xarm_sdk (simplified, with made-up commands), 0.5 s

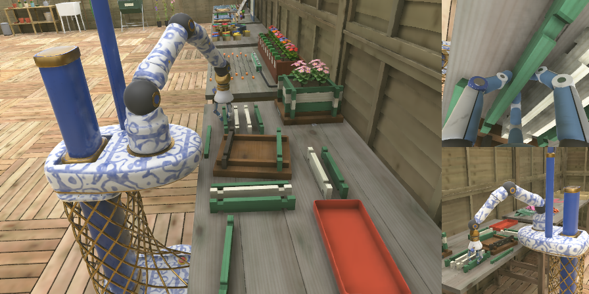R 311 482 30, 0 0 -100, 100 0 0, 29, tips 0 -13 147, 21 14 146, -24 15 146. Base. Camera 321 -915 661, -2 87 -49, 100 0 -5
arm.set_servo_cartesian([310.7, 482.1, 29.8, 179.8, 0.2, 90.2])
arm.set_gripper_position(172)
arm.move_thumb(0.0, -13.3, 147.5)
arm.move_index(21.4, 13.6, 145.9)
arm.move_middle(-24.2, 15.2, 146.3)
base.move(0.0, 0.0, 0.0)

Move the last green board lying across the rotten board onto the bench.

arm.set_servo_cartesian([310.7, 481.4, 29.4, 179.8, 0.0, 90.3])
arm.set_gripper_position(252)
arm.move_thumb(0.0, -18.2, 146.4)
arm.move_index(27.3, 16.7, 145.9)
arm.move_middle(-31.9, 19.6, 147.3)
base.move(-0.1, 0.0, 0.0)
